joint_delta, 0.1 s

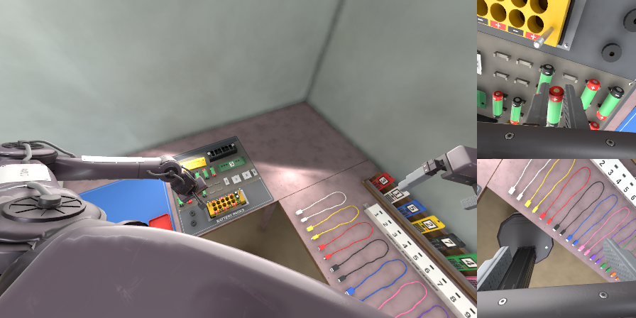R joints -19 129 25 116 -73 33 137, 418 -324 1256, 0 0 -100, 0 -100 0, 110. L joints 38 70 -83 109 -40 -37 -13, 364 305 883, 23 5 -97, -80 58 -16, 17. Torso joints 907. Base. Head 20 54. Camera 123 25 1608, 54 20 -81, 34 -94 0

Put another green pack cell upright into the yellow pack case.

R499501500499500500500500 L459549517530620577573494 B500500500
